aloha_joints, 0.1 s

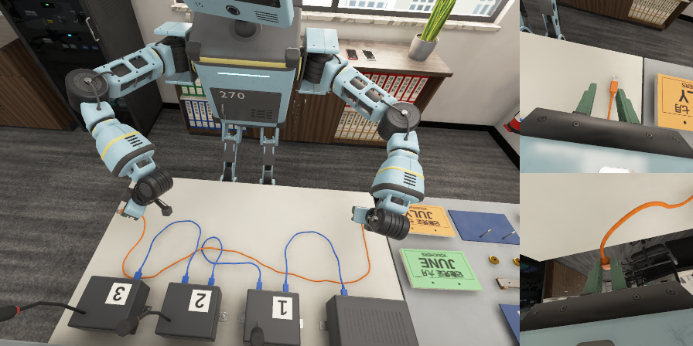R joints 121 31 -125 90 -107 94 -30, 535 -342 90, 3 -67 -74, 100 4 1, 15. L joints 106 49 -106 64 -76 107 -167, 443 443 64, -65 3 -76, 4 100 1, 36. Torso joints 429. Base. Camera 910 99 789, -64 -2 -77, -8 100 3
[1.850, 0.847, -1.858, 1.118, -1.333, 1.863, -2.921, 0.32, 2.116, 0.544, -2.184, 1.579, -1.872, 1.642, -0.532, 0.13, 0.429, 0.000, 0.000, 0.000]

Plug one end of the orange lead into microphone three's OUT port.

[1.849, 0.847, -1.858, 1.117, -1.333, 1.863, -2.921, 0.32, 2.129, 0.545, -2.203, 1.605, -1.955, 1.576, -0.636, 0.00, 0.429, 0.000, 0.000, 0.000]
